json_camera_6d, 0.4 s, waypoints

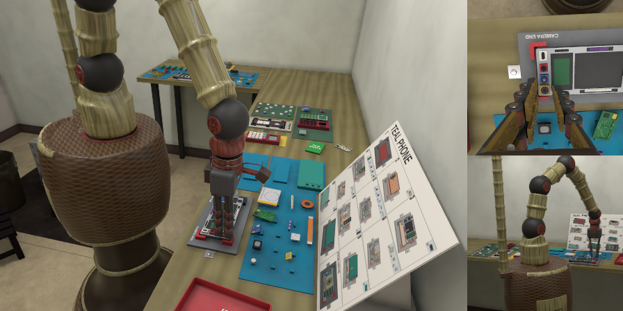R -19 168 752, -3 86 51, 24 -49 84, 21. Camera 577, 2 -86 -51
{"arm": {"position": [-0.019, 0.168, 0.752], "rotation": [-0.970, -0.148, 0.190, 0.240, -0.492, 0.837], "gripper": 0.021}}

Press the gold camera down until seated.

{"arm": {"position": [-0.020, 0.171, 0.748], "rotation": [-0.971, -0.136, 0.198, 0.239, -0.447, 0.862], "gripper": 0.000}}
